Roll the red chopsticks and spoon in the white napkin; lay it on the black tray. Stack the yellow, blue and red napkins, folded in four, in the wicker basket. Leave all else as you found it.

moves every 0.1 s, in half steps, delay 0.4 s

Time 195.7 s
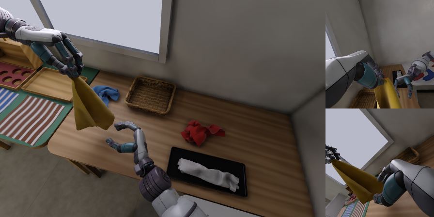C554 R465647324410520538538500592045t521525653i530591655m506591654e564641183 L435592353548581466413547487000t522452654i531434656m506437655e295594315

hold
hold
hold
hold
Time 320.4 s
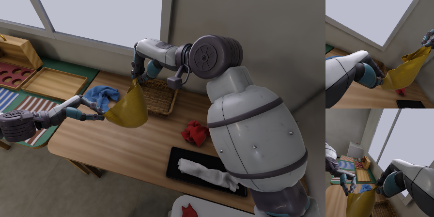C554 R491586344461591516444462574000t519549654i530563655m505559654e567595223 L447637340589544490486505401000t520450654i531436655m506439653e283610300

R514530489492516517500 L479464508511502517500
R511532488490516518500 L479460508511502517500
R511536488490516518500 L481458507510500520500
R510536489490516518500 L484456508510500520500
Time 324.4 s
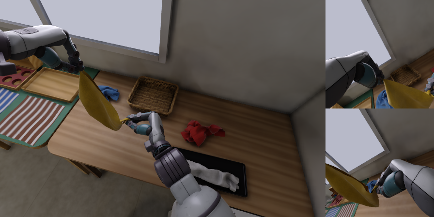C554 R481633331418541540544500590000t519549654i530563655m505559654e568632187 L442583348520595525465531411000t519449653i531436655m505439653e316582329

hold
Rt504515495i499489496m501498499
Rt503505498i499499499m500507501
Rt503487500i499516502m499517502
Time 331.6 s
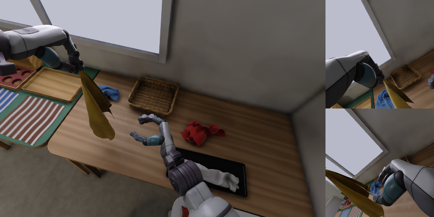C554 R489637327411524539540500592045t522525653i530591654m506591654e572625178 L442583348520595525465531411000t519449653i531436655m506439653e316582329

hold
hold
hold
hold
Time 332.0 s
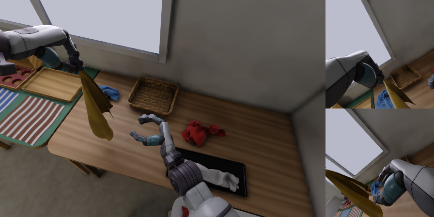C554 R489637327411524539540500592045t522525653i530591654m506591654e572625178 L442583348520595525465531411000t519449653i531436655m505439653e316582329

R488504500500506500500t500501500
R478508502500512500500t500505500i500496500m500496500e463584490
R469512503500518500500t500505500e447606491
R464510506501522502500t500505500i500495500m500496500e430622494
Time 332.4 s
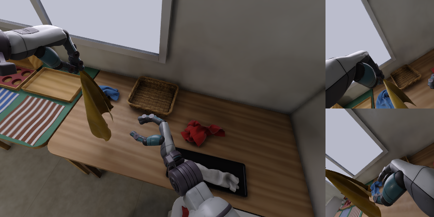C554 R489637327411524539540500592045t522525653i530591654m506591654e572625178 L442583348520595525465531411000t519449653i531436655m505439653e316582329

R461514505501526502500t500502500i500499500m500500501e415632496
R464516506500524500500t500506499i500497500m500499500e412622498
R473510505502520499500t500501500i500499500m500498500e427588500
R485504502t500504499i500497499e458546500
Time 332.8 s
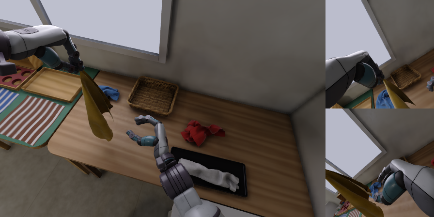C554 R484639328415525546548500588038t522529653i529587654m506587654e566638176 L442582348520595525465531411000t519449653i531436655m505439653e316582329

Rt499498500i501500500m500499500e486516500
Ri500501500
hold
hold
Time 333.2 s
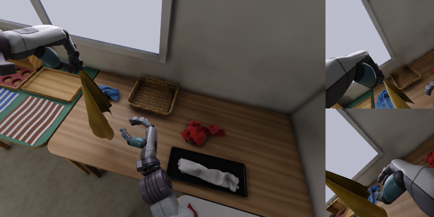C554 R478641329423524559561500579032t522533653i529585654m506586654e550661176 L442582348520595525465531411000t519449653i531436655m505439653e316582329

hold
R497500499
hold
hold
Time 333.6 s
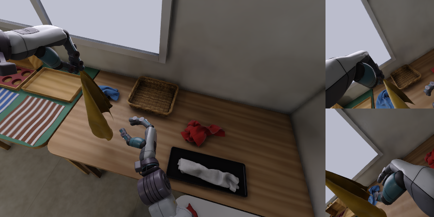C554 R478641329423524559561500579033t521532653i530585654m506585654e548663176 L442583348520595525465531411000t519449653i531436655m505439653e316582329

hold
Re507492500
Re524472504
Re540454508
Re544446510
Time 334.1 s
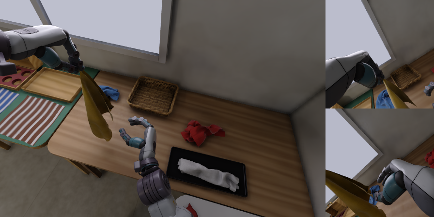C554 R478641329423524559561500579033t521531653i529585654m506585654e548663176 L442583348520595525465531411000t519449653i531436655m505439653e316582329

R500502500e541446510
Re538446512
Re536446513
Re535446514
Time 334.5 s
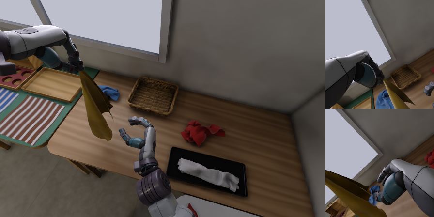C554 R478641329423524559561500579033t521531653i529585654m506585654e552658177 L442583348520595525465531411000t519449653i531436655m505439653e316582329

Re533446515
Re530446514
Re527448516
Re526448515
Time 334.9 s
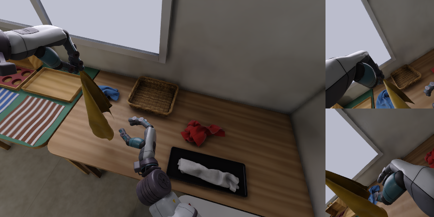C554 R478641329423524559561500579033t521531653i529585654m506585654e560647179 L442583348520595525465531411000t519449653i531436655m505439653e316582329

Re524448516
hold
Re508482505
hold
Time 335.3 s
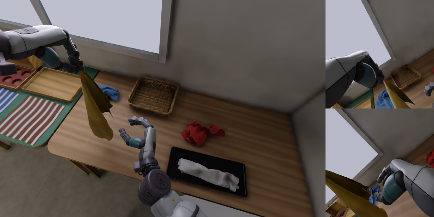C554 R478641329423524559561500579033t521531653i529585654m506585654e566637182 L442583348520595525465531411000t519449653i531436655m505439653e316582329

hold
hold
R483508503500510500500
R465516508500520500500
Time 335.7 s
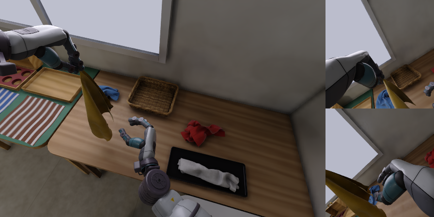C554 R478641329423524559561500579033t521531653i529585654m506585654e569630184 L442583348520595525465531411000t519449653i531436655m506439653e316582329

R451520512498526501500e455572542
R447520514500530500500e449574551
R449518513500528500500e442574550
R455516511500524500500e443568545
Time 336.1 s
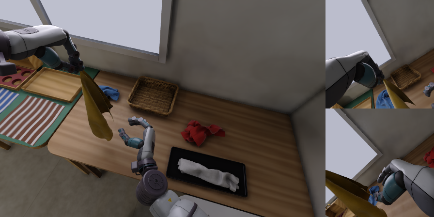C554 R476642330426524563564500577033t521531653i529585654m506585654e568631185 L442583348520595525465531411000t519449653i531436655m505439653e316582329

R474510507500516500500e463540528
Re484516512
R500500500
hold
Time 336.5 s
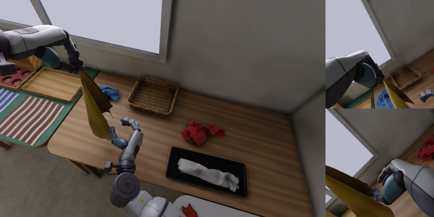C554 R466646333439524575578500563033t521531653i529585654m506585654e558646194 L442583348520595525465531411000t519449653i531436655m506439653e316582329

hold
hold
hold
hold
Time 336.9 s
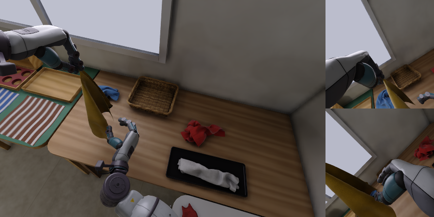C554 R464647334443524578581500559033t521531653i529585654m506585654e553651198 L442583348520595525465531411000t519449653i531436655m505439653e316582329

hold
R494504509
R487506520
R480508529
R479508530
R482508528e473522521
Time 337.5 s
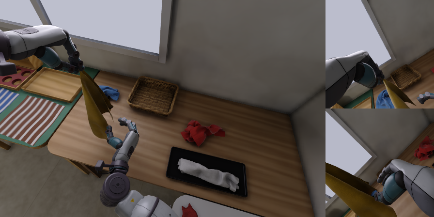C554 R464647334443524578581500559033t521531653i529585654m506585654e553651198 L442583348520595525465531411000t519449653i531436655m505439653e316582329

R483506522e469532510
R491504512e476526503
hold
R500500500
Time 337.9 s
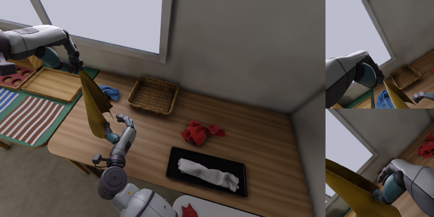C554 R460649340443524578581500559033t521531653i529585654m506585654e550654203 L442583348520595525465531411000t519449653i531436655m505439653e316582329

hold
Rm500499500
Rt500503500i500496500m500495500
hold
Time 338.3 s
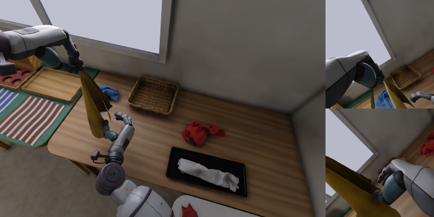C554 R459650342443524578581500559033t521531653i529585654m506585654e545659204 L442583348520595525465531411000t519449653i531436655m505439653e316582329

Rt500503500m500495500
Rt500503500i500496500m500495500
Ri500496500m500495500
Rt500503500m500495500
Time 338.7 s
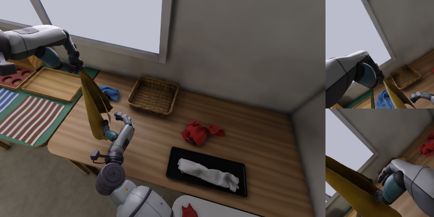C554 R459650342443524578581500559030t521533653i529583654m506582654e545659204 L442583348520595525465531411000t519449653i531436655m505439653e316582329

Rt500503500i500496500m500495500
Rt500503500i500496500m500495500
Rt500503500i500496500m500495500
Rt500503500i500496500m500495500
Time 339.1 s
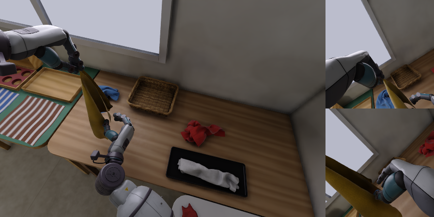C554 R459650342443524578581500559021t521536653i529579654m506576654e545659204 L442583348520595525465531411000t519449653i531436655m505439653e316582329

Rt500503500i500496500m500495500
Rt500503500i500496500m500495500
Rt500503500i500496500m500495500
Rt500504500i500496500m500495500
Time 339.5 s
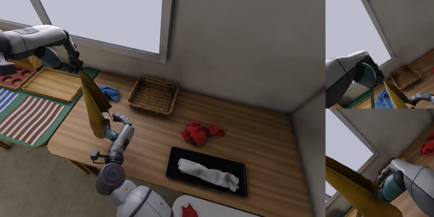C554 R459650342443524578581500559012t522539653i529574654m506570655e545659204 L442583348520595525465531411000t519449653i531436655m505439653e316582329

Ri500495500m500496500
Rt500504500i500495500m500497500
Rt500504501i500495500
Ri500495500
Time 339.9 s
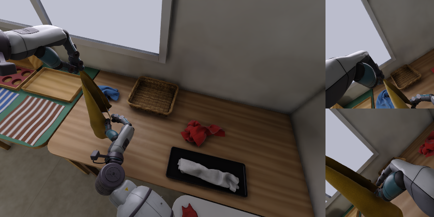C554 R459650342443524578581500559003t522543653i529569655m506564655e545659204 L442583348520595525465531411000t519449653i531436655m505439653e316582329

Rt499505500i500495499
Rt500508499
Rt500505499
Rt501510497i500494498m500498499
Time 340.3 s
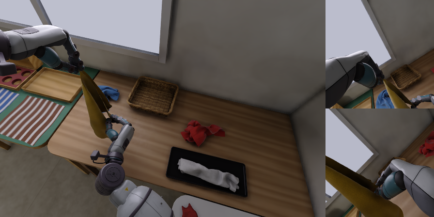C554 R459650342443524578581500559000t522546654i529565655m506561655e545659204 L442583348520595525465531411000t519449653i531436655m505439653e316582329

Rt502515495i500490497m500496498
Rt502519493i499488495m501495497
hold
hold
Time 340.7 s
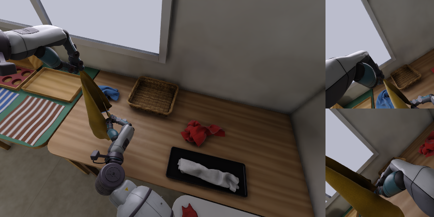C554 R459650342443524578581500559000t521546655i530563655m506560655e545659204 L442583348520595525465531411000t519449653i531436655m505439653e316582329

Rt503516495m500498499
hold
hold
hold
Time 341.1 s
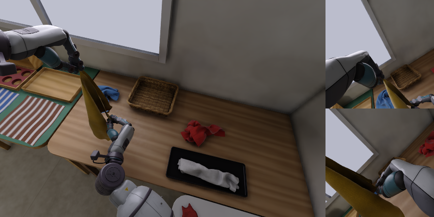C554 R459650342443524578581500559000t520549653i529563655m506558653e545659204 L442583348520595525465531411000t519449653i531436655m505439653e316582329

hold
hold
hold
hold
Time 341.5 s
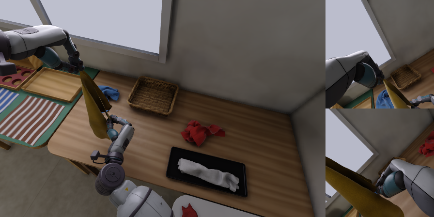C554 R459650342443524578581500559000t520550653i529563655m506559654e545659204 L442583348520595525465531411000t519449653i531436655m505439653e316582329

hold
hold
hold
hold
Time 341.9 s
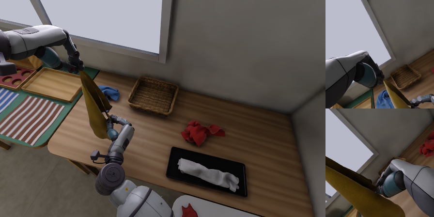C554 R459650342443524578581500559000t520550653i529563655m506559654e545659204 L442583348520595525465531411000t519449653i531436655m506439653e316582329

hold
hold
hold
hold
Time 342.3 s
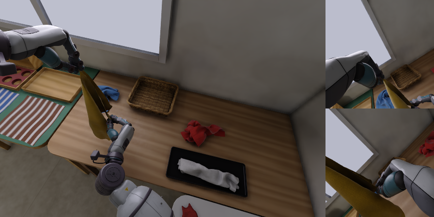C554 R459650342443524578581500559000t520550653i529563655m506559654e545659204 L442583348520595525465531411000t519449653i531436655m505439653e316582329

R515494493499496494500 L496502498
R528488488494494487500 L494504494
R536482482494494483500 L495504492500502500500
R533482482494492483500e549442488 L495504492
R533482482492492484500e549438488 L493504493500502500500
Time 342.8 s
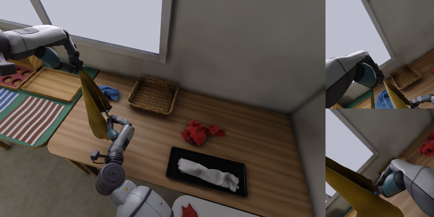C554 R459650342443524578581500559000t520550653i529563655m506559654e545659204 L442583348520595525465531411000t519449653i531436655m505439653e316582329

R534480483492492484500e545438486 L493506493
R536480482494490483500e543438483 L495508492
R536476482493490481500e543434483 L496508490498502501500
R538476481492490479500e542432484 L496508490
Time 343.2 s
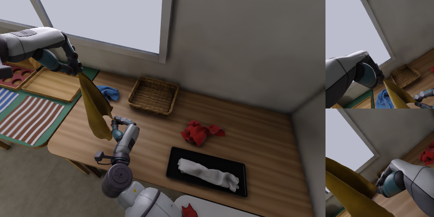C554 R465647339443533575578494563000t519550653i529563655m506559654e553650201 L441583346520595525464531412000t519449653i531436655m505439653e314583328

R538474481492490479500e539430483 L496506490500502500500
R537474480492490479500e537428480 L496510490500502500500
R537468480492490479500e534426479 L498510489500502500500
R538468478491490478500e532424480 L497514488498502501500
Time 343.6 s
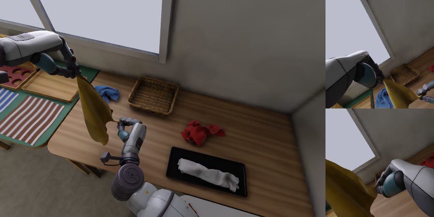C554 R472643335443544569573488568000t519550653i529563655m506559654e563637198 L440585345520595524463530412000t519449653i531436655m505439653e312583327

R538470478491490478500e530426479 L499516487498504501500
R538466481491488478500 L500516488
R538464481490488476500 L500516488
R537464480491488475500 L502516487500502500500
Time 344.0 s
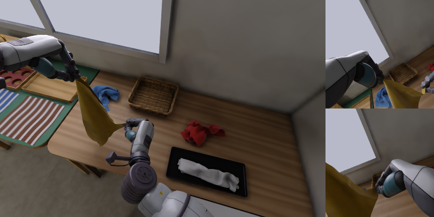C554 R480638330446556563566481573000t519550653i529563655m506559654e570622194 L439587343520595524462530413000t519449653i531436655m505439653e311584326

R534466479491490475500 L502516487
R532464480491490478500 L503518486498502501500
R531464481491490478500e510438482 L505518485498504501500
R531464481491490478500e509438480 L508520486
